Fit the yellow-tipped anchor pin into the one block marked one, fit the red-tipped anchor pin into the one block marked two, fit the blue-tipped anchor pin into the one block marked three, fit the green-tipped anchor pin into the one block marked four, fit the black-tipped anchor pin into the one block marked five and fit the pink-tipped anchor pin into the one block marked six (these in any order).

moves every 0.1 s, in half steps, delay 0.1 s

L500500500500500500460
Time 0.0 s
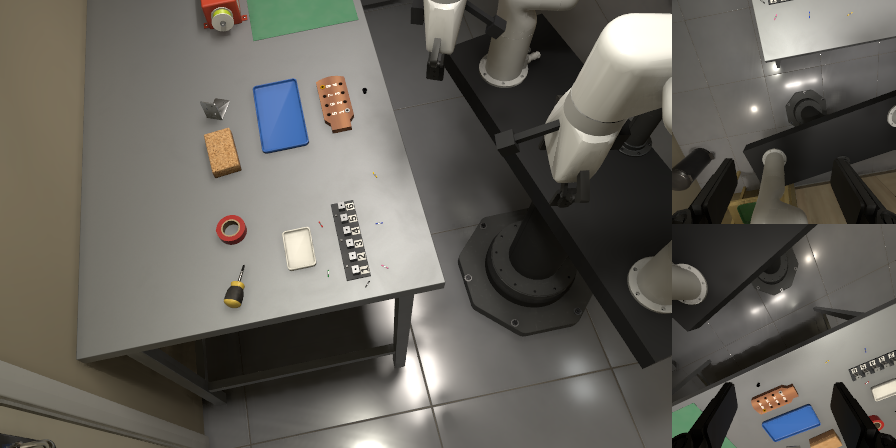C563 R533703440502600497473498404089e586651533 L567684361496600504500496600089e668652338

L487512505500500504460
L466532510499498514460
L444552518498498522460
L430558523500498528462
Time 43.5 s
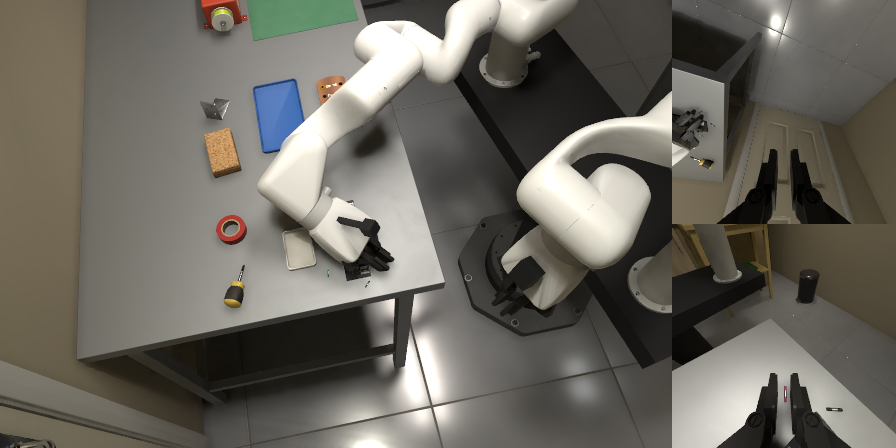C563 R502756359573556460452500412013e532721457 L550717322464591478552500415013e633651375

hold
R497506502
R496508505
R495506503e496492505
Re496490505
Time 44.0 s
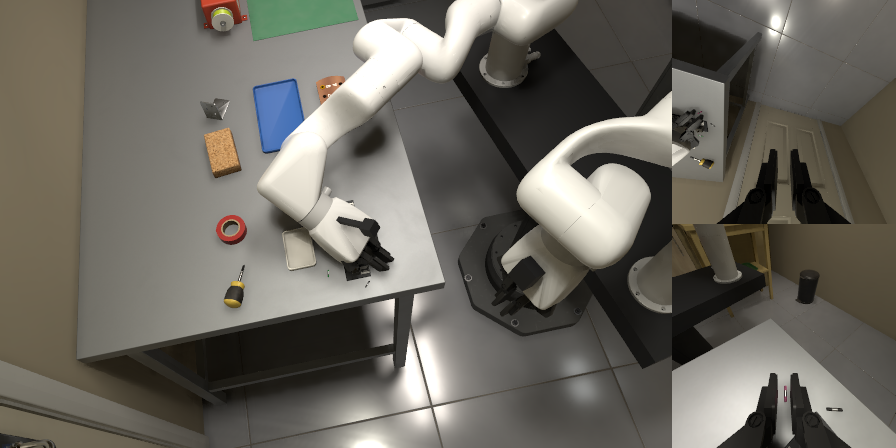C563 R502756359573556460452500412013e532719457 L550717322464591478552500415013e633651375

R495504503
Re496498505
Re496496505
hold
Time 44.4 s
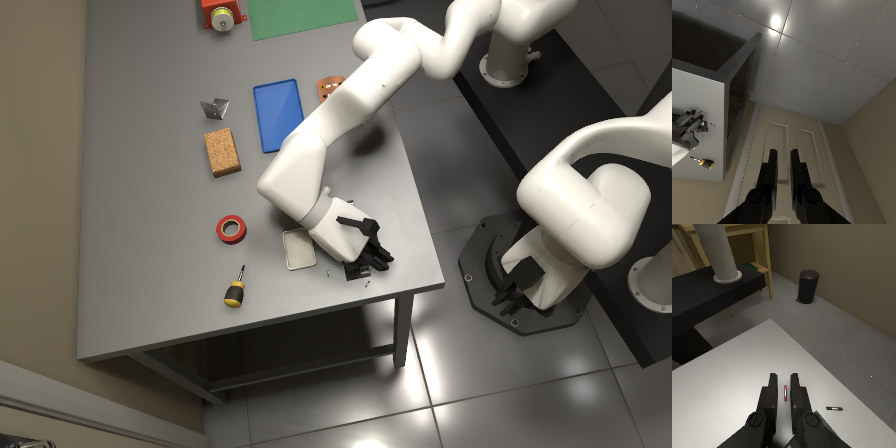C563 R502756359573556460452500412013e532719457 L550717322464591478552500415013e633651375

hold
R497504502501500502494
R497504502501500502494
R497504502501500502494
R498504501500500500494
hold
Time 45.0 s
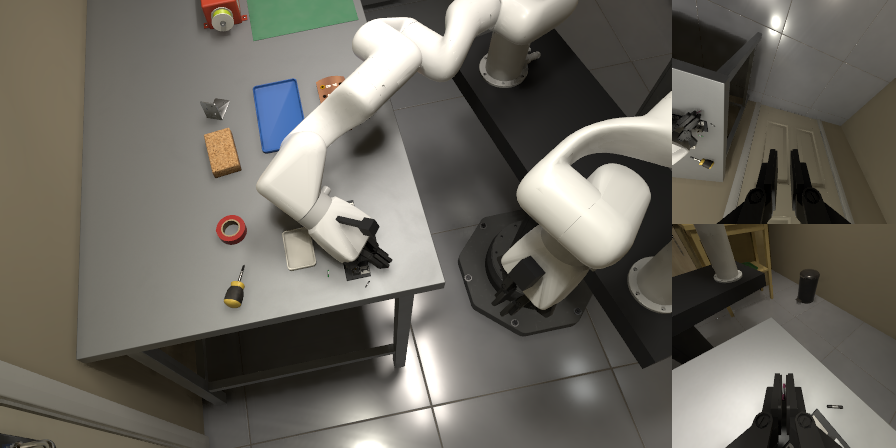C563 R502756359573556460452500412004e532719457 L550717322464591478552500415013e633651375

hold
hold
hold
R498492497501498511500
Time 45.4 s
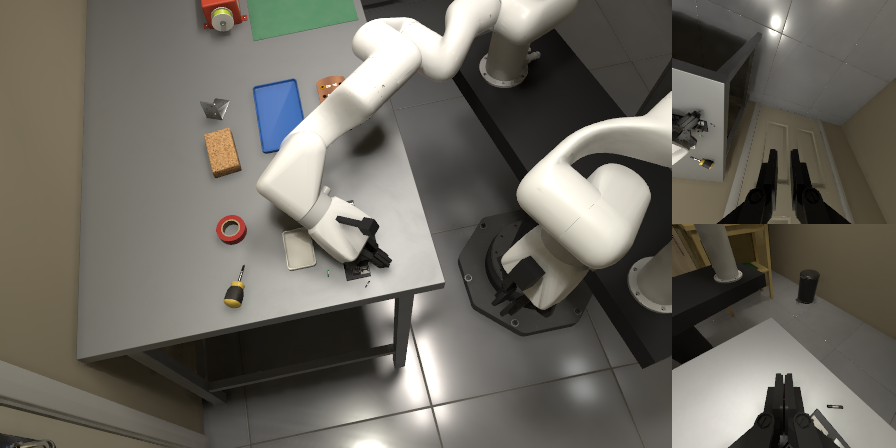C563 R502756359573556460452500412002e532719457 L550717322464591478552500415013e633651375

R498480497503494521500e508444498
R498468501506490531500e515398503
R499462510506488535500e523384508
R496470516507488537500
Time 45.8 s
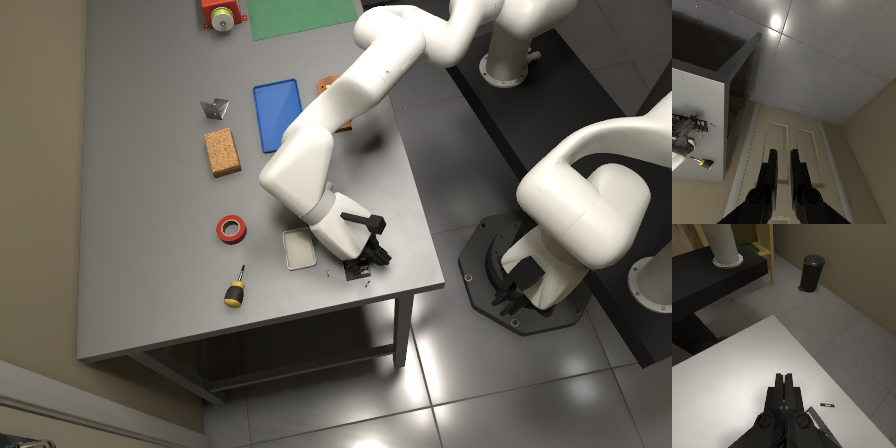C563 R501752360565567465457495410002e533709457 L550717322464591478552500415013e633651375

R493472520507488537500
R485474527507490537500
R487478530507490537500
R487482533506490535500
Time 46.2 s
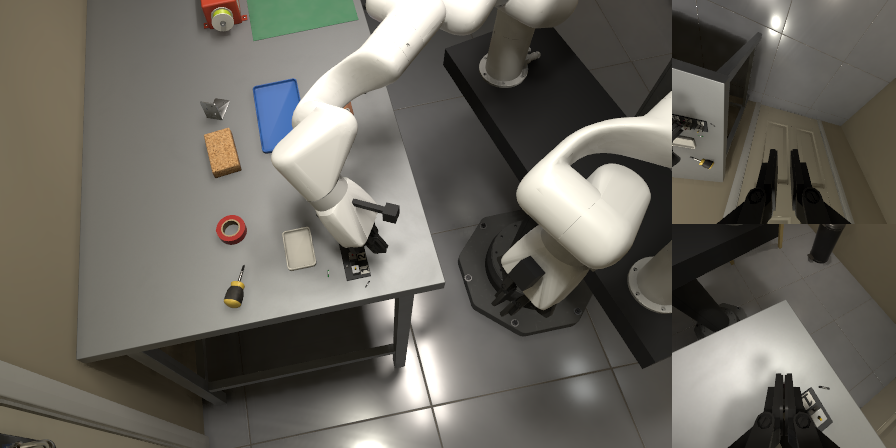C563 R500746364549583473466490407002e540690459 L550717322464591478552500415013e633651375

R485484534507488537500
R481488539507488537500
R482490538507488537500
R482494540507488537500
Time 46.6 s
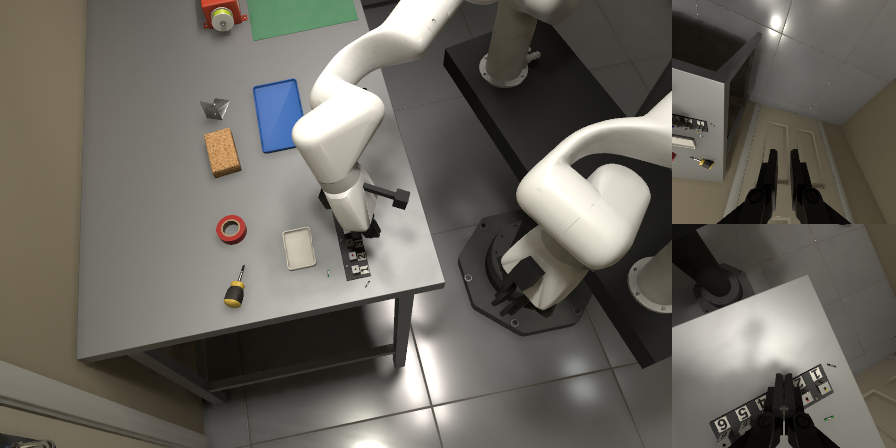C563 R496744371528594480477487404001e548676463 L550717322464591478552500415013e633651375

R482496540507490537500
R482500540506490535500
R481500539507488537500
R481504539507488537500
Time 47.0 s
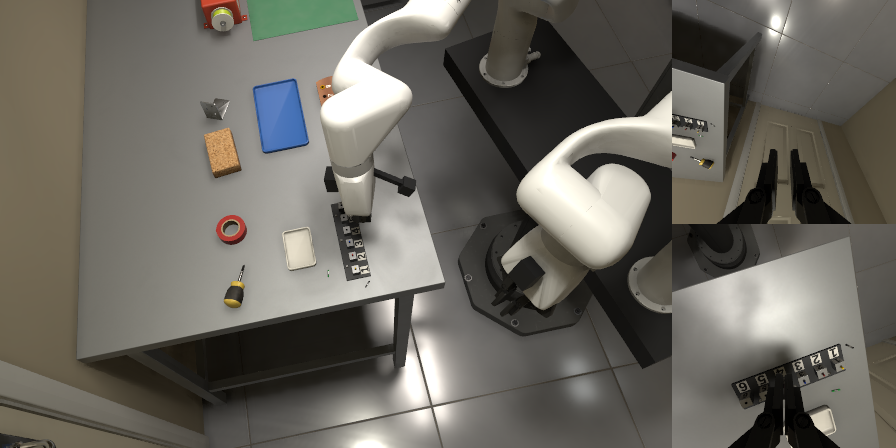C563 R492743380504599486488487402001e557665468 L550717322464591478552500415013e633651375

R485506534507488537500
R483506535507490537500
R484508532506490535500
R486512529506490535500
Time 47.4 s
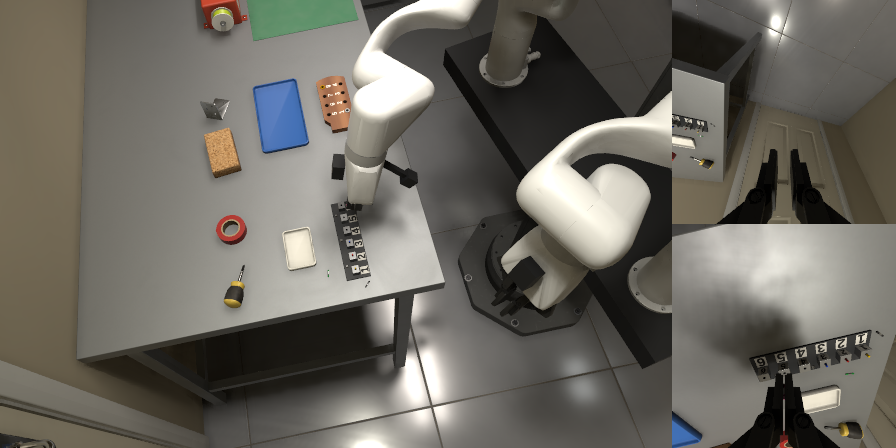C563 R488744387480597490499490400001e564659473 L550717322464591478552500415013e633651375

R488514523507488537500
R492516518507488537500
R495514515506488535500
R496514509505490529500e522496494
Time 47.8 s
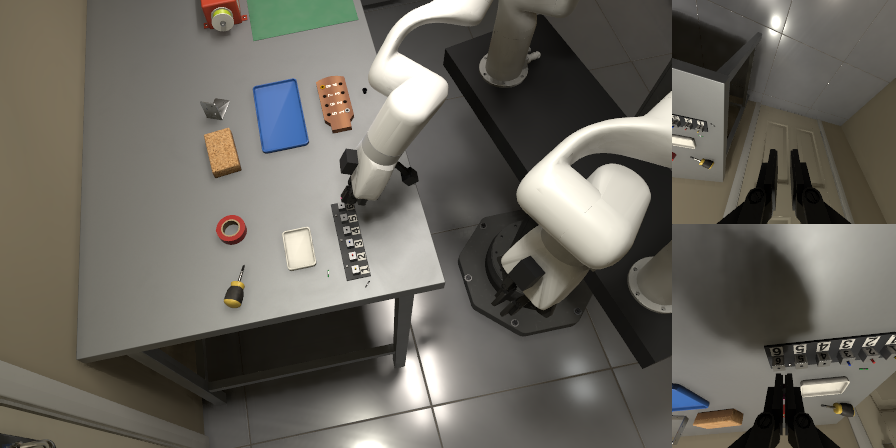C563 R486746392459591492508495400002e570656476 L550717322464591478552500415013e633651375

R500512504504492523500
R500506500502496515500
hold
hold
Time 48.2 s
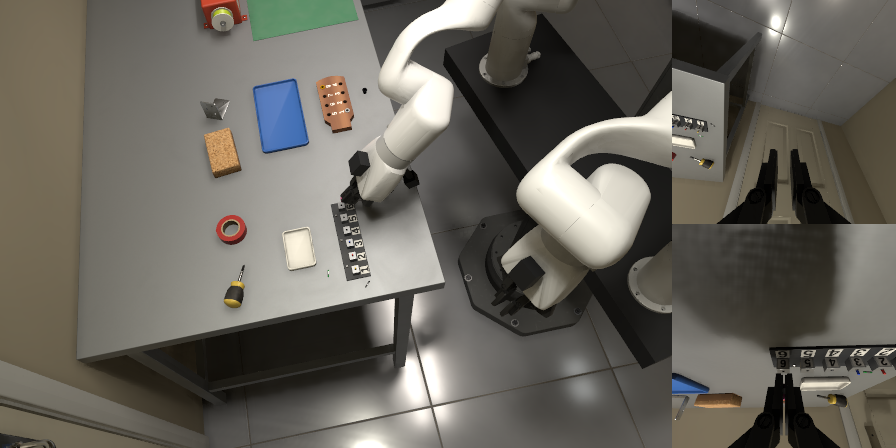C563 R486749393444583491515500401002e573655475 L550717322464591478552500415013e633651375

hold
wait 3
R500510500
R501518502
R501522502
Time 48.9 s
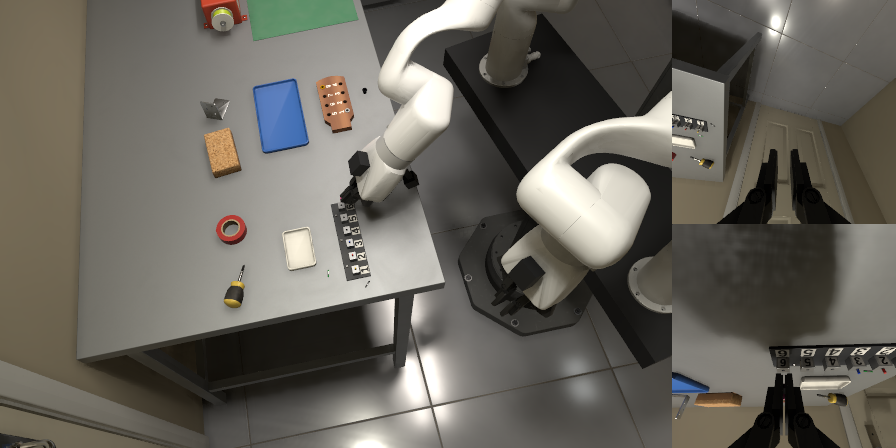C563 R486749393445583491514499401002e573656475 L550717322464591478552500415013e633651375

R500512500
R500506500
R500502500
hold
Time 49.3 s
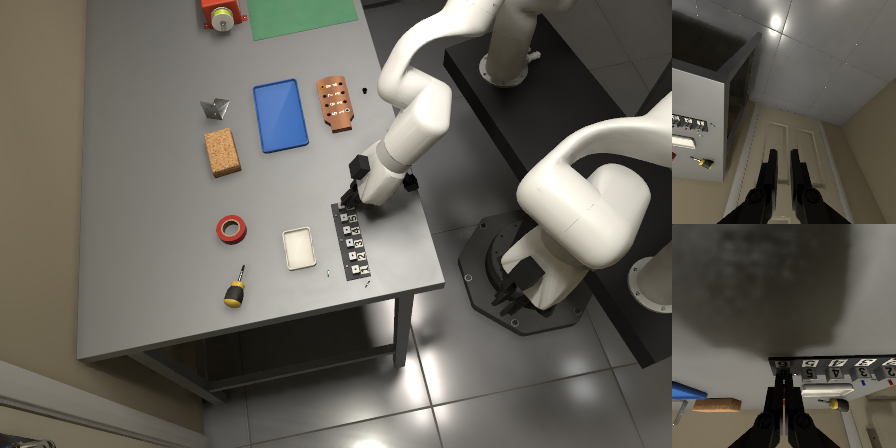C563 R486752393445583492514500401002e573656474 L550717322464591478552500415013e633651375

hold
R500502500
R498504501
R498506501
R498506501
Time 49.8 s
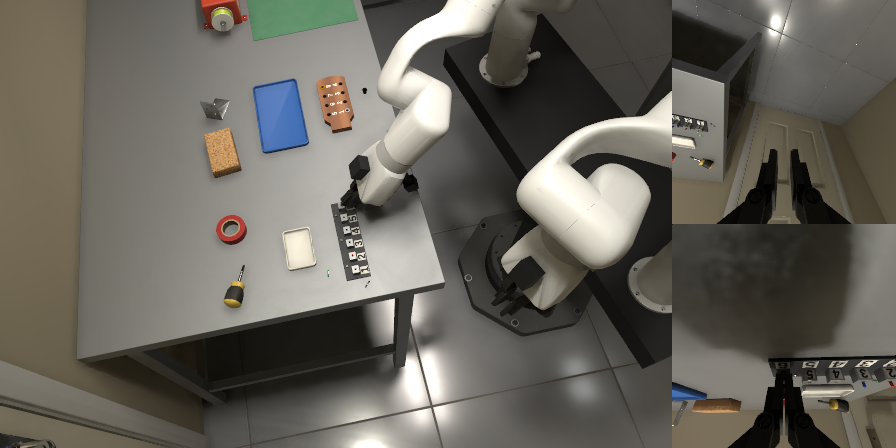C563 R486752393445583492514500401002e572656474 L550717322464591478552500415013e633651375

hold
hold
hold
R500502500
R500504500
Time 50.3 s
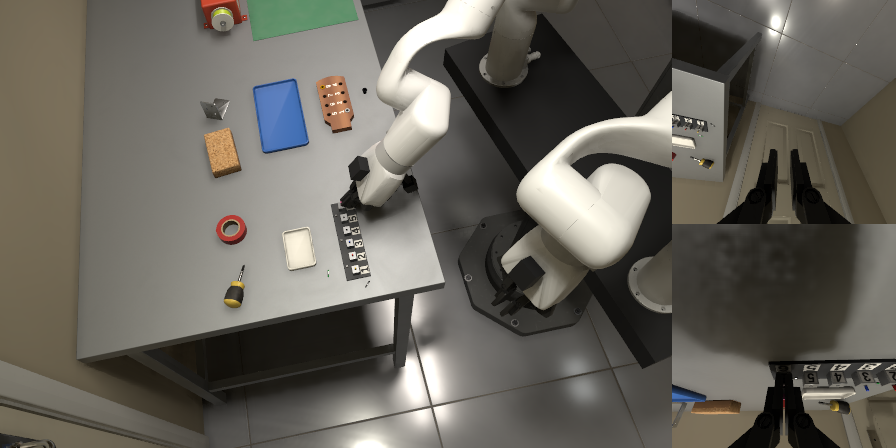C563 R486753393445583492514500401002e572657473 L550717322464591478552500415013e633651375

R500506500
R500506500
hold
hold
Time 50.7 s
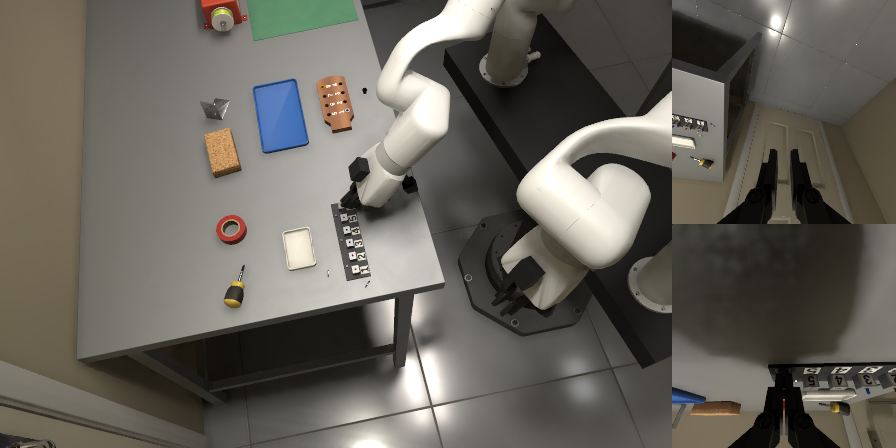C563 R486754393444583492514500401002e572657473 L550717322464591478552500415013e633651375

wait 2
R500500500500500500510
R500500500500500500507
R500498500
hold
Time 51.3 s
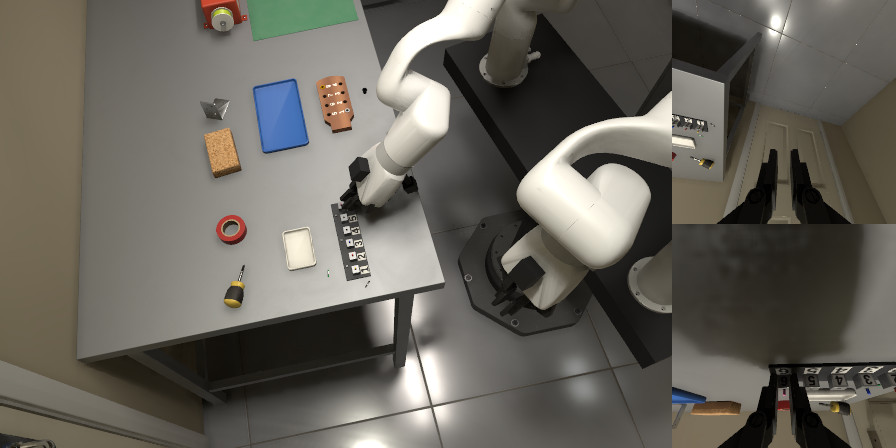C563 R486754393444583492514500401013e572657473 L550717322464591478552500415013e633651375

hold
hold
R500500500
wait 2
R501494497493506492500
R500488496488514486500
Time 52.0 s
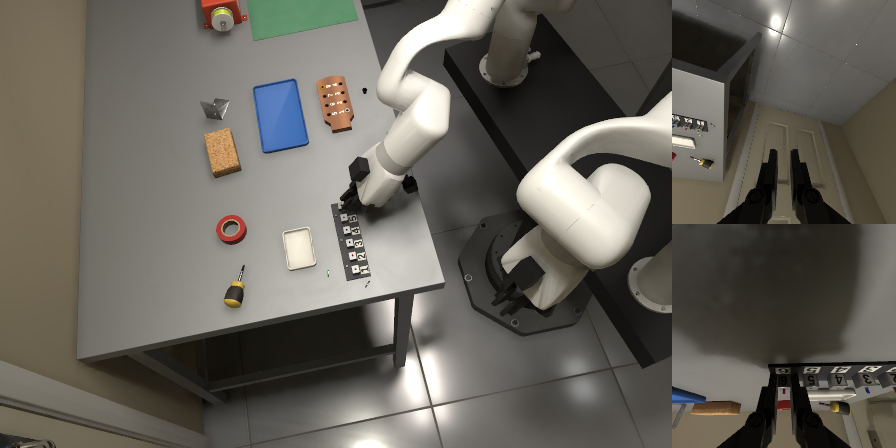C563 R486754393444583492514500401013e572657473 L550717322464591478552500415013e633651375

R496480493482520480500
R499482487480522477500
R496480484479522475500
R496482481478522473500
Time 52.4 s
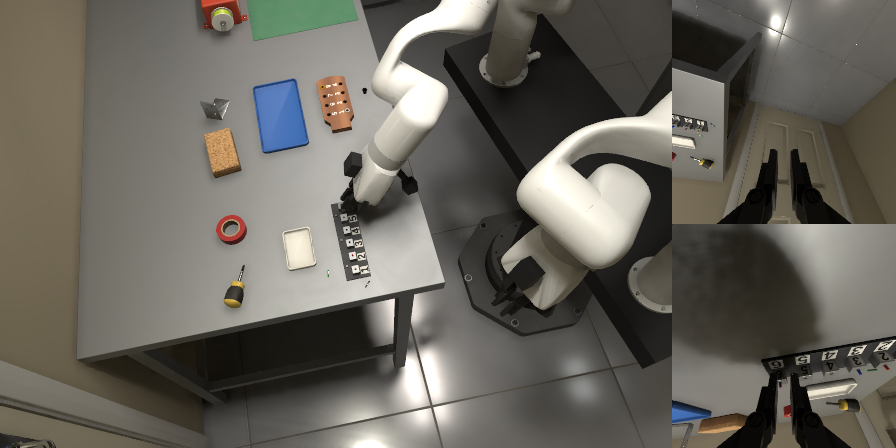C563 R485751391454588488501487401013e570656475 L550717322464591478552500415013e633651375

R495484480478524473500
R493486476476524474500
R493486472477522476500
R491488473479522475500
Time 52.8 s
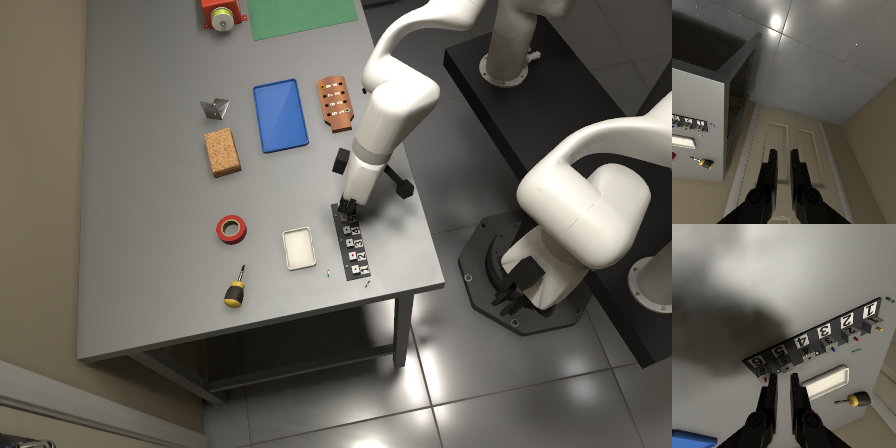C563 R485747387468593480481474405013e567657475 L550717322464591478552500415013e633651375

R492490470479522475500
R491490468478524473500
R489492469476524474500
R490494466476522474500
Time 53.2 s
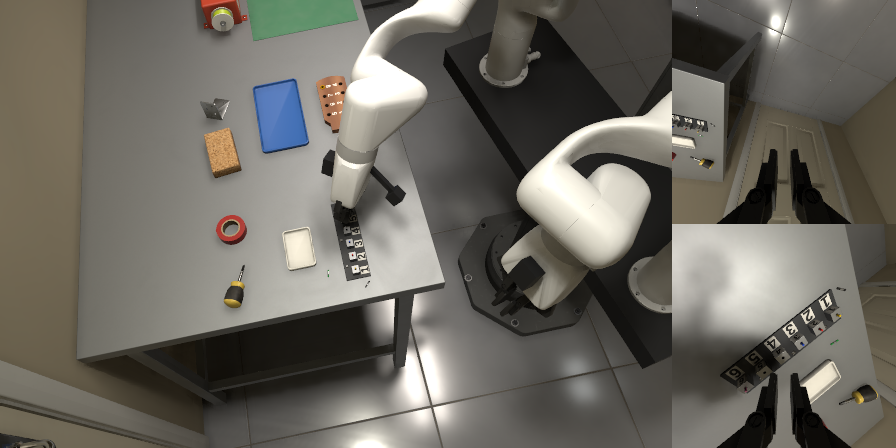C563 R483745381481594471461465415013e562659474 L550717322464591478552500415013e633651375

R490496466477522476500
R489496465479524475500
R492498466479524475500
R488500467477522476500
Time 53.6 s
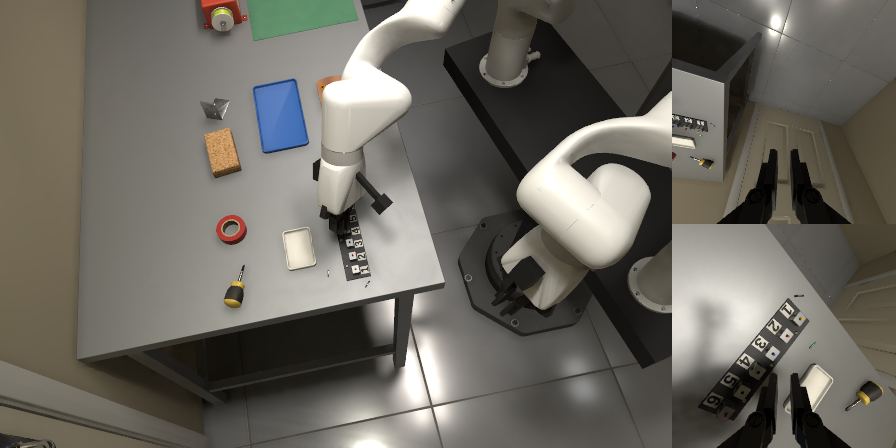C563 R481744374491591458441462429013e557663472 L550717322464591478552500415013e633651375

R488504467476522474500
R488504467476524474500
R489504469477524476500
R490506471477524476500
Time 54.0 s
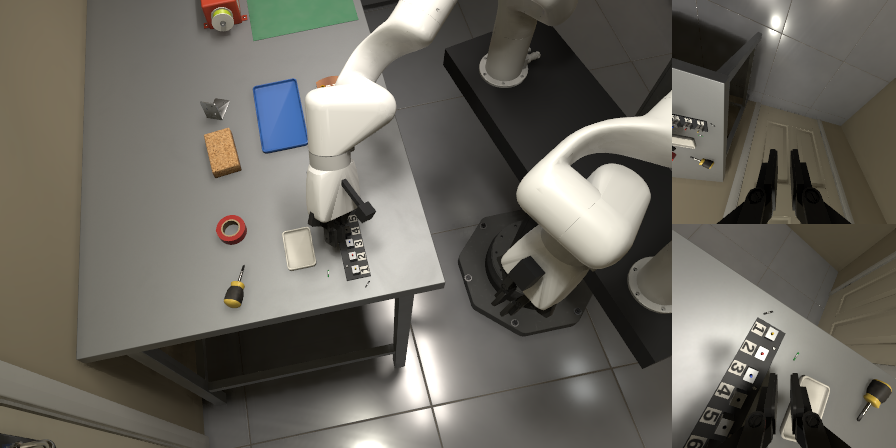C563 R479744367499584446424464446013e552666471 L550717322464591478552500415013e633651375

R488508475477524476500
R491512475476522474500
R491512475476522474500e481518495
R491516480479524475500e482516496
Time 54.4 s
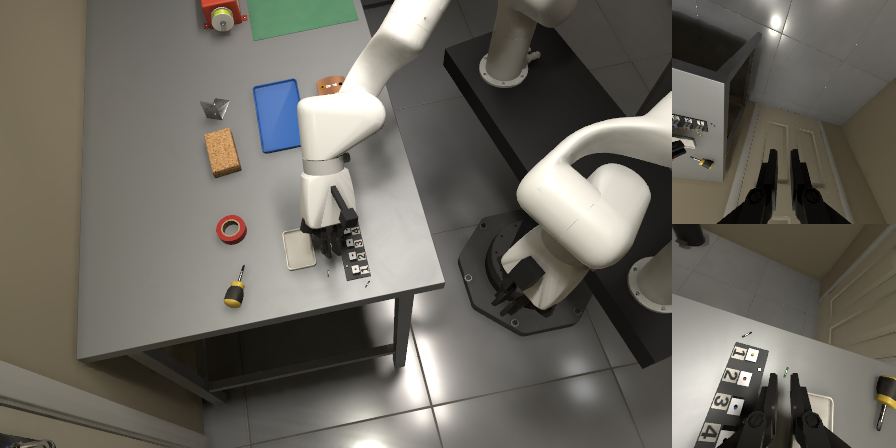C563 R477746361503574433411472465013e547670471 L550717322464591478552500415013e633651375

R495516482479524475500e480516502
R494518485477524476500e478516506
R493522492477524476500
R494520494477522476500
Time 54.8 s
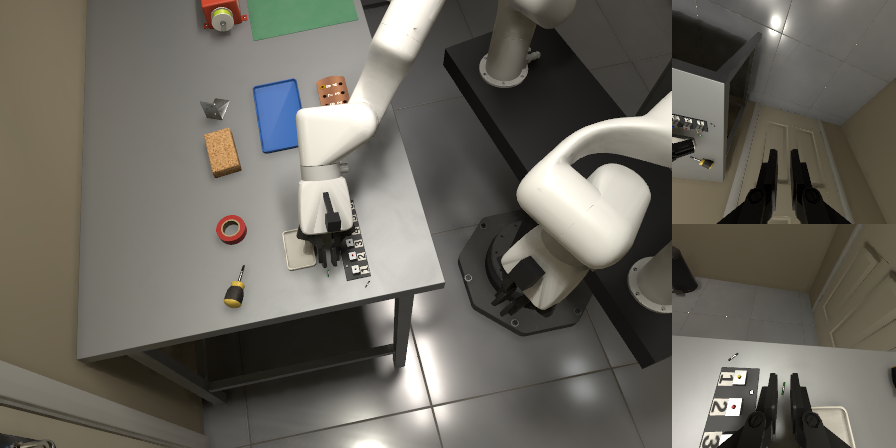C563 R475749358503563422402485485013e543673471 L550717322464591478552500415013e633651375

R496522498481520479500
R496518500486516483500
R501508497
R499502498496502498500
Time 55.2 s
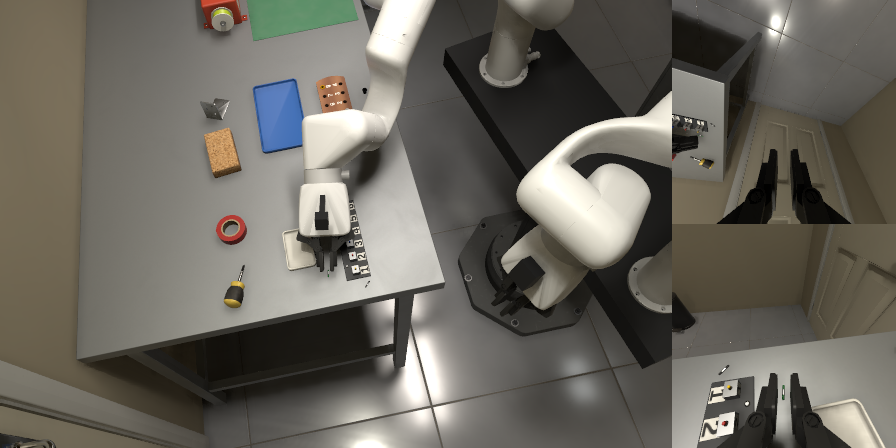C563 R474753357500551414400499500013e539676472 L550717322464591478552500415013e633651375

hold
hold
hold
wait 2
R500506500
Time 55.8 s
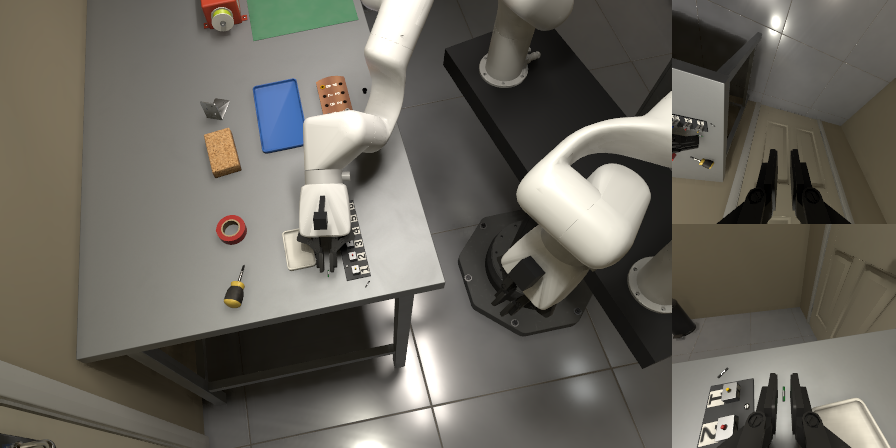C563 R474754357499550413400500501013e539677473 L550717322464591478552500415013e633651375

R500512500500498500500
R500514500
R498510501
hold
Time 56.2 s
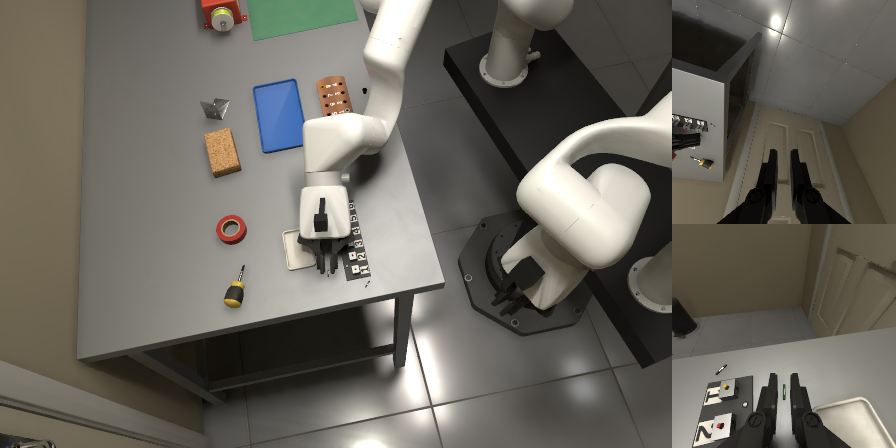C563 R474756357500550413400500500013e538678472 L550717322464591478552500415013e633651375

hold
R502502499500500500487
hold
hold
R498502501
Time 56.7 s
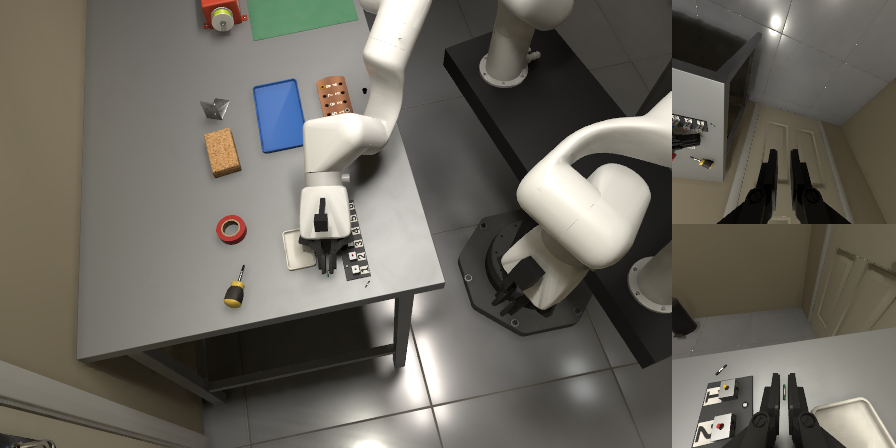C563 R474756357500550413400500500002e538678472 L550717322464591478552500415013e633651375

hold
hold
R500494500506494506500
R501484502512486514500
R504474500518480520500
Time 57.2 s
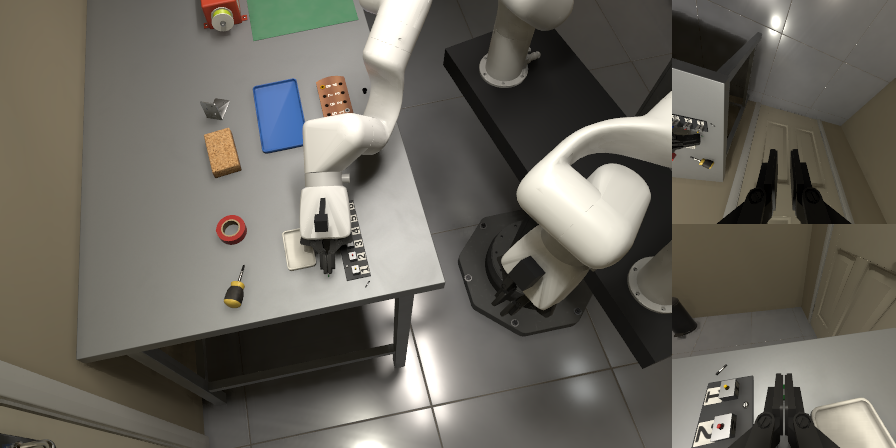C563 R474756357501551414400499498001e538678472 L550717322464591478552500415013e633651375

R506468499520478523500
R510472501520476523500
R507476508520476523500
R508478509521476525500
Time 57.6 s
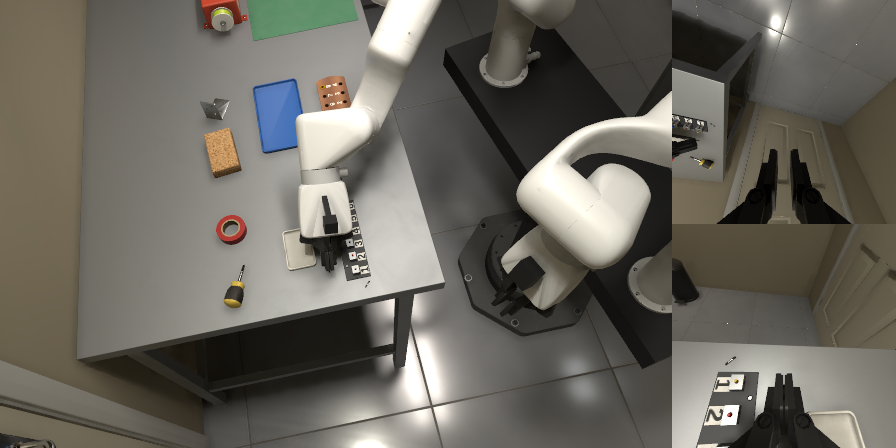C563 R475750357505562422403485482001e542675470 L550717322464591478552500415013e633651375

R512480509523476524500
R513482511523476524500
R509482516521476525500
R512486516521476525500
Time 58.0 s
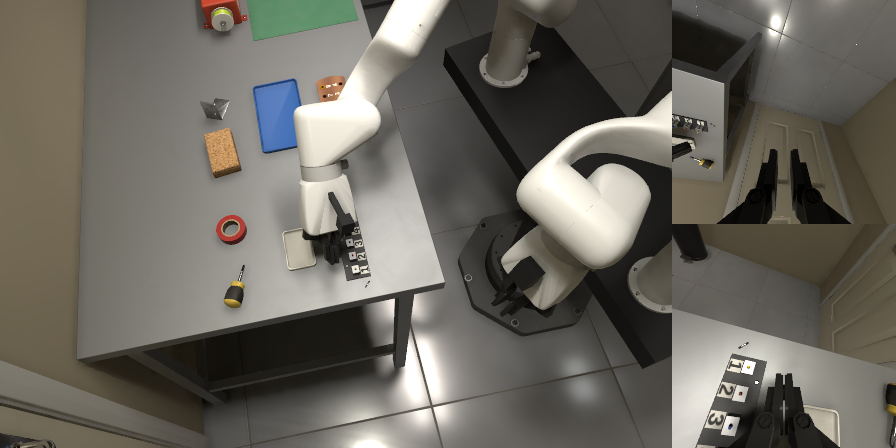C563 R477746359505574433411473463001e547672469 L550717322464591478552500415013e633651375

R515488514522476522500
R513492515522476522500
R511492519520476523500
R512492521521476525500
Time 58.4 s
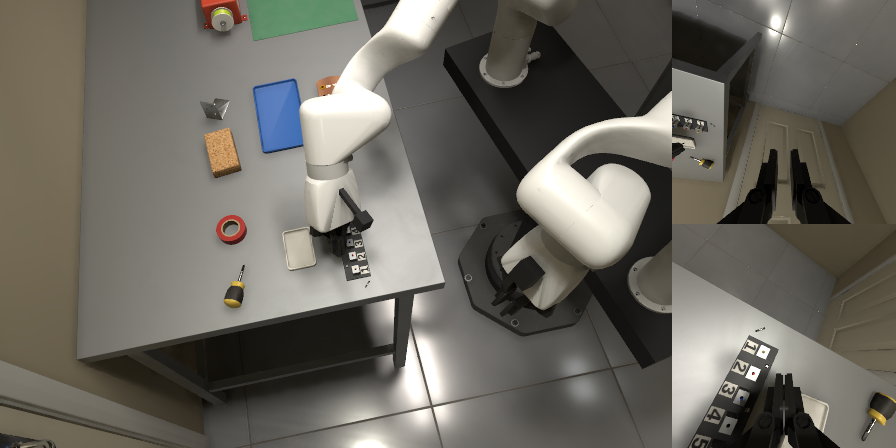C563 R480744363502584445424466444001e551669469 L550717322464591478552500415013e633651375

R515498519523476524500
R514498520523476524500
R512498521521476525500
R514500520521476525500
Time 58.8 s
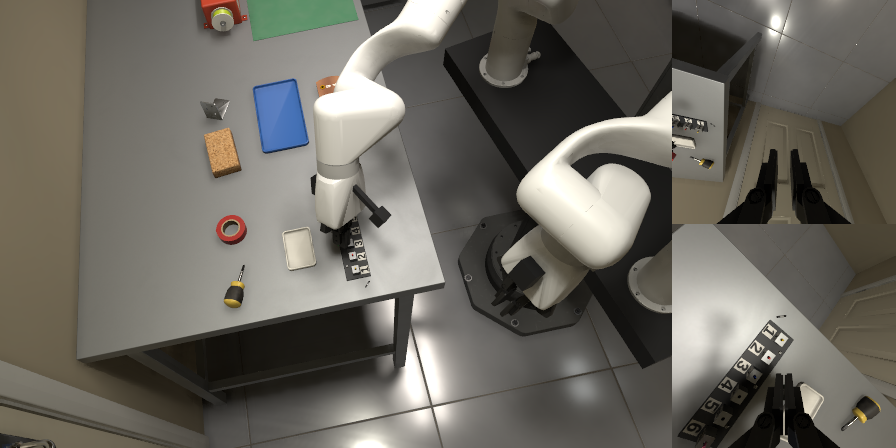C563 R482743367496591458442464427001e555666469 L550717322464591478552500415013e633651375

R514504520523476524500
R513504518523478524500
R511502519521478525500
R513506518520476523500
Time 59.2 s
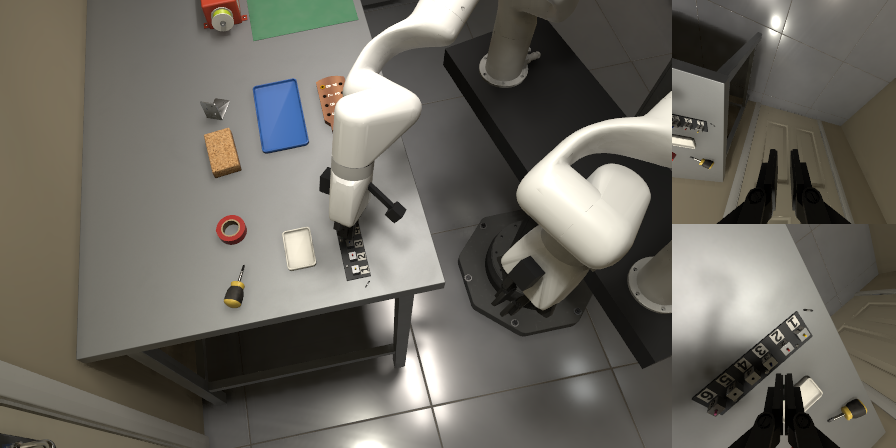C563 R485743371485594471462467414001e560664469 L550717322464591478552500415013e633651375

R510508517520476523500
R507508517521476525500
R509510516523476524500
R508508514521476525500
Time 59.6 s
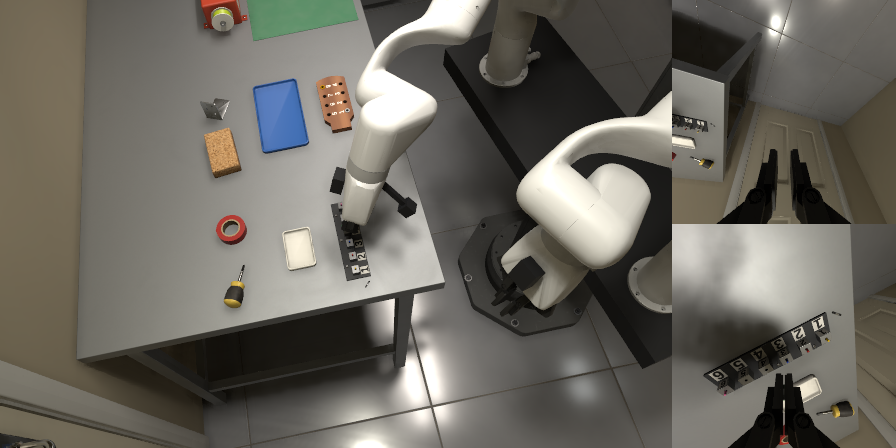C563 R487745375474594480482475405001e564662469 L550717322464591478552500415013e633651375

R505510513521478525500e526496492
R506514510521478525500
R507514508521476525500
R503510505518480520500
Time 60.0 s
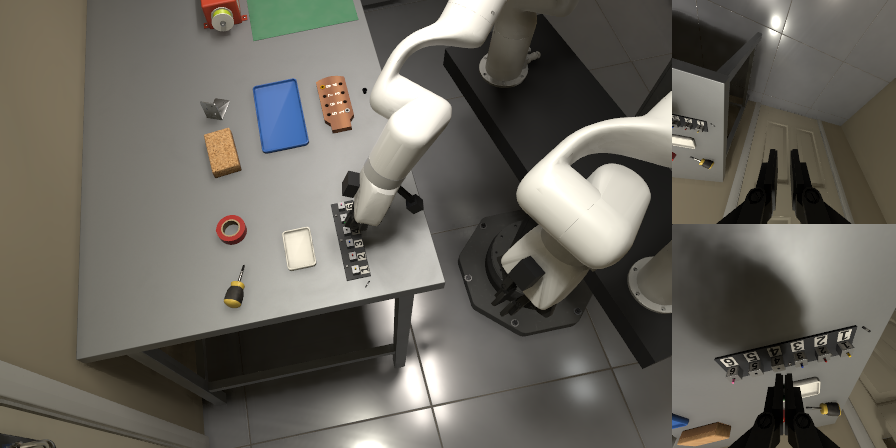C563 R488747377460591489502489401001e568661468 L550717322464591478552500415013e633651375

R503510505515484514500
R501504502508492509500
R501504502
hold
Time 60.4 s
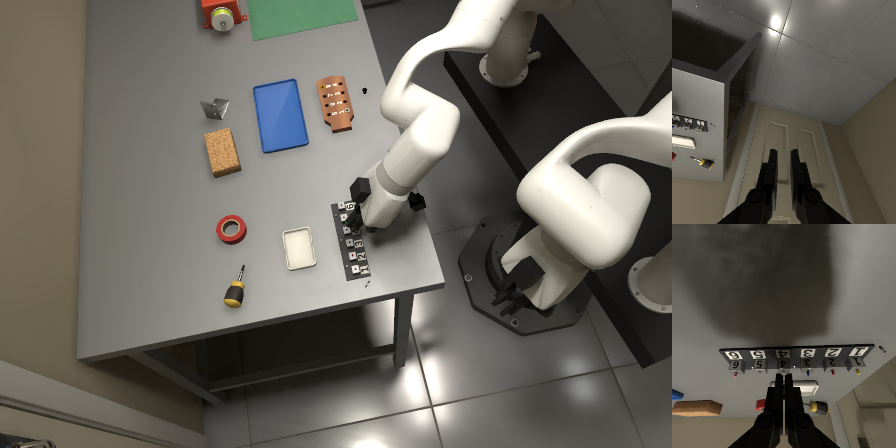C563 R489749378451587493514500401001e570661467 L550717322464591478552500415013e633651375

hold
hold
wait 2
R500510500
R500516500501500497500
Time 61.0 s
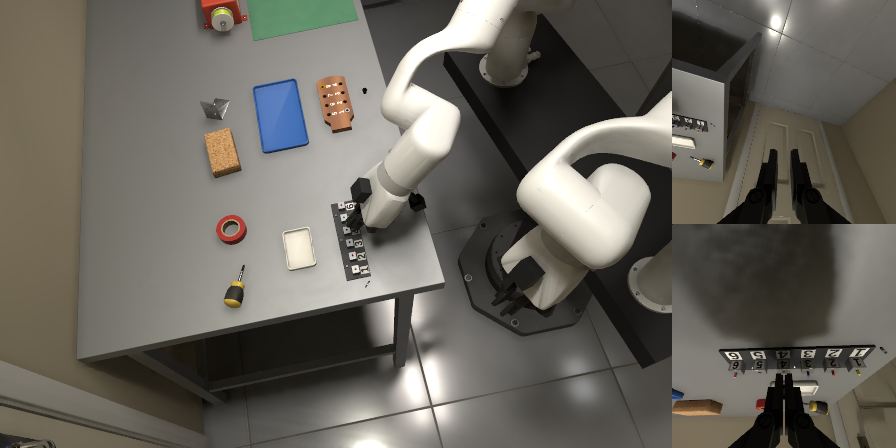C563 R489748378451587493514500401001e570661467 L550717322464591478552500415013e633651375

R498520501
R497510499
hold
R502502499
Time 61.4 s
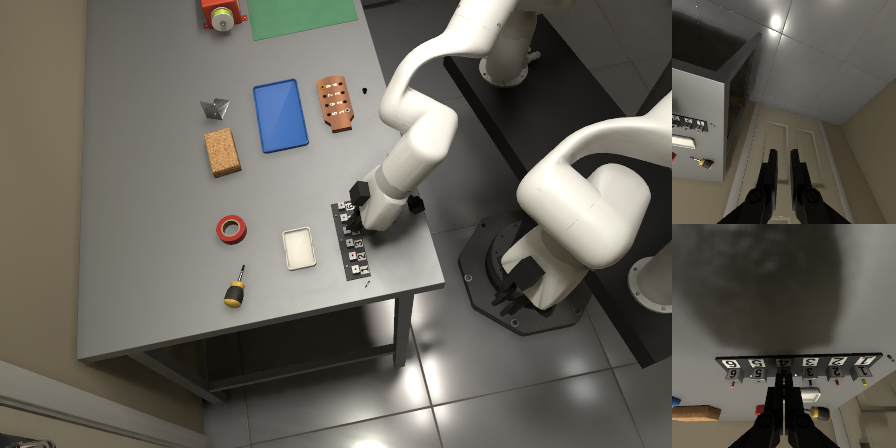C563 R488751378452587493514500401001e570662466 L550717322464591478552500415013e633651375

hold
hold
R500502500
R500504500
R498506501
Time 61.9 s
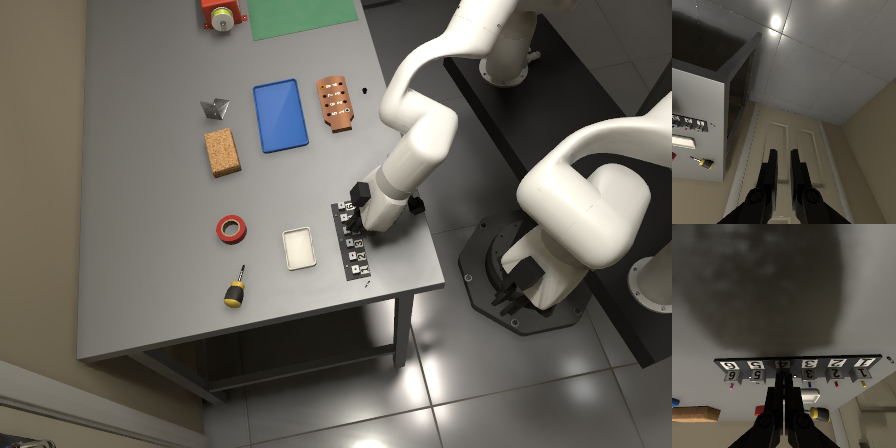C563 R488752378452587493514500401001e570662466 L550717322464591478552500415013e633651375

R499506503
hold
R500502500
hold
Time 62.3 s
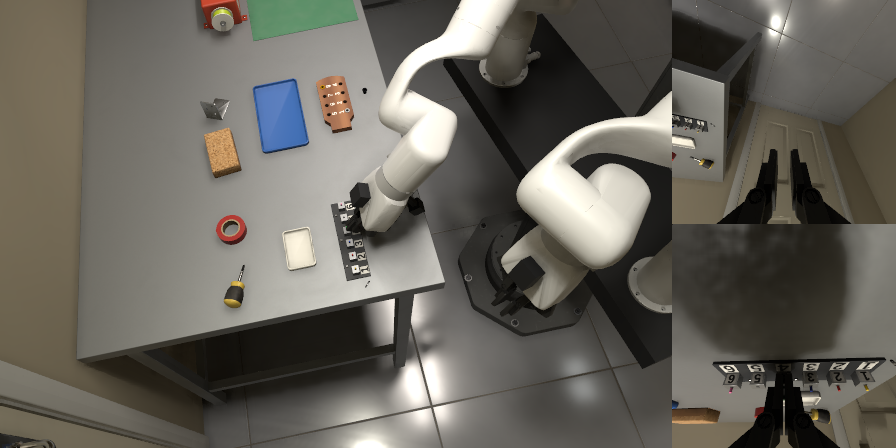C563 R488753378452587493514500401001e569662465 L550717322464591478552500415013e633651375

hold
R500502500
R500504500
R500506500
R500506500
hold
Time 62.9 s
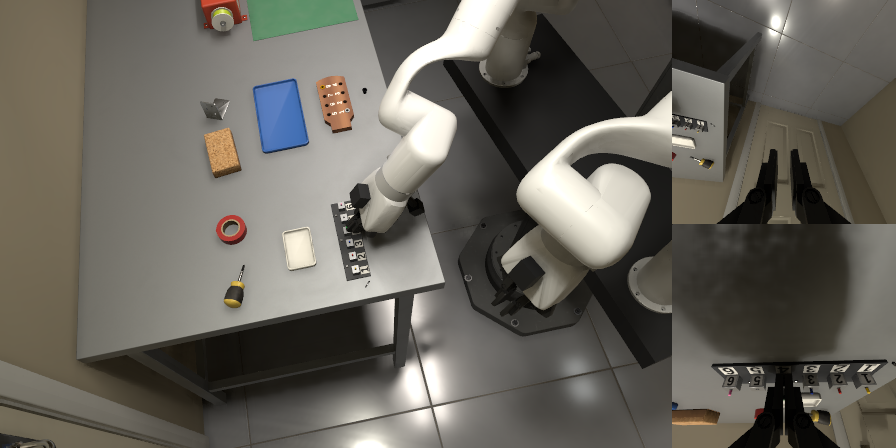C563 R488754378452587493514500401001e569662465 L550717322464591478552500415013e633651375

R500502500
hold
hold
R500500500500500500510
R502498499500500500507
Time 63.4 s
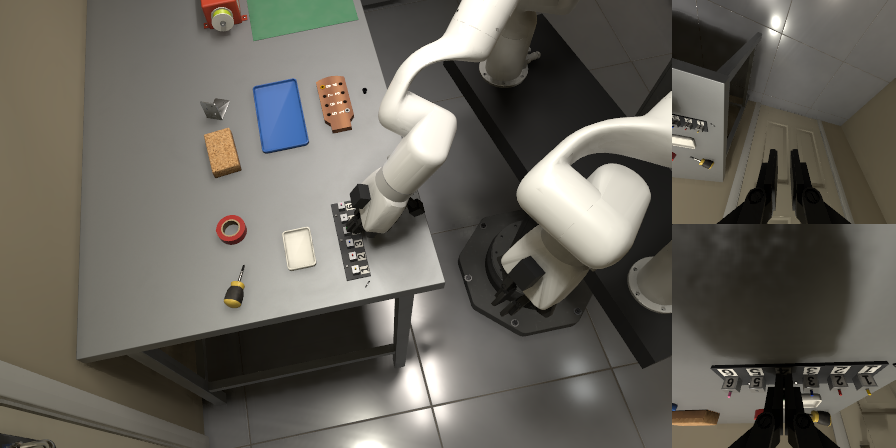C563 R488754378452587493514500401001e569662465 L550717322464591478552500415013e633651375

hold
hold
hold
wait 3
R499494498493508495496
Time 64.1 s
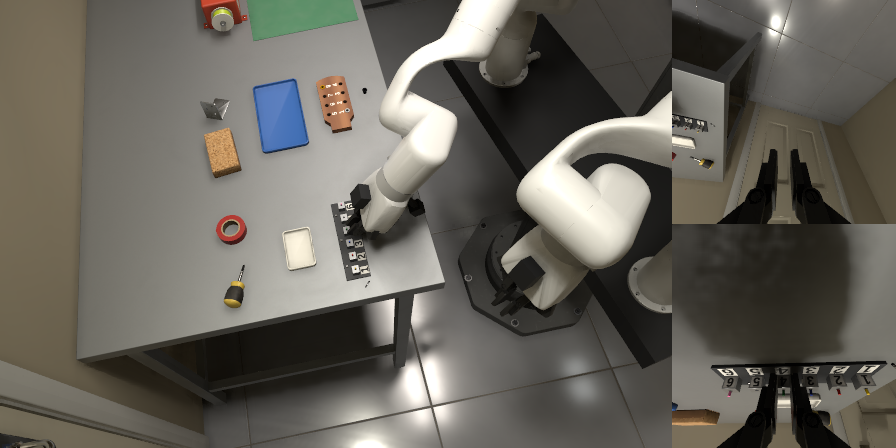C563 R488754378452587493514500401013e569662465 L550717322464591478552500415013e633651375

R501490497485516490500
R499484494481524488500
R502484492478526485500
R502484487475528484500
